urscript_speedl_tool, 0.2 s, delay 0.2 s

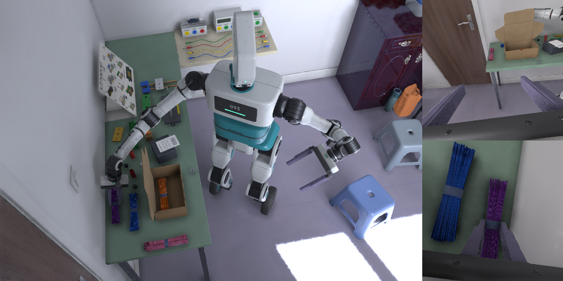R -564 1646 799, -18 92 -33, -95 -26 -20, 33. L 309 1381 780, -84 47 -27, -29 3 96, 128. Base. Camera 1673, -4 81 58, 100 5 0

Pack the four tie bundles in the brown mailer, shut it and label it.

speedl(in_tool([0.024, 0.024, -0.087, 0.00, 0.00, 0.00]), a=5) # right
rq_move(215) # right
speedl(in_tool([0.000, 0.000, 0.000, 0.00, 0.00, 0.00]), a=5) # left
rq_move(0) # left
set_base([0.000, 0.000, 0.00])
